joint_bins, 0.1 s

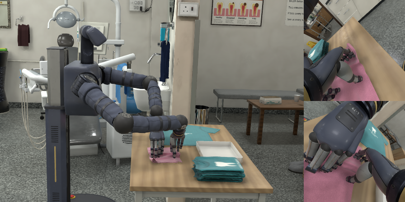R joints 59 46 -69 84 103 -68 -66, 528 -187 16, 0 0 -100, -3 100 0, 73, tips 15 5 125, 21 91 126, 4 94 125, -13 91 122, -28 92 108. L joints 84 0 -109 85 87 -33 -2, 421 -191 15, 0 0 -100, -4 100 0, 75, tips 15 -4 125, 21 -91 126, 4 -96 125, -12 -90 122, -27 -91 109. Torso joints 557. Base. Camera 377 -2135 705, 1 98 -21, 100 -1 3

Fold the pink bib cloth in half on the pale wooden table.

128 128 128 128 128 128 128 97 128 128 128 128 127 128 128 127 128 128 127 128 128 126 128 128 128 128 128 128 128 128 125 128 128 128 128 129 128 128 129 128 128 130 128 128 129 128 128 128 128 128
